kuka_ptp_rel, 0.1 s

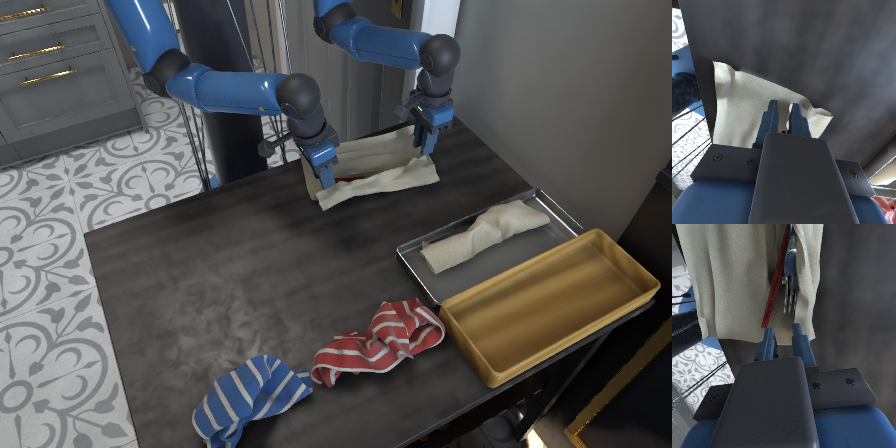R joints -32 7 100 11 -102 -55, 409 42 48, -4 21 -98, 100 1 -3, 24. L joints 11 -1 109 0 -109 79, 413 284 40, -3 0 -100, 100 0 -3, 18. Torso joints 650. Base. Camera 1104 -284 790, -58 30 -76, 46 89 -1

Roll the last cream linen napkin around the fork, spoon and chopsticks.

R: PTP_REL {A1 -0.41, A2 -0.25, A3 1.04, A4 -0.34, A5 -0.31, A6 0.49}
L: PTP_REL {A1 0.22, A2 -0.13, A3 0.81, A4 0.06, A5 -0.39, A6 -0.20}
L: GRIP(19.9)
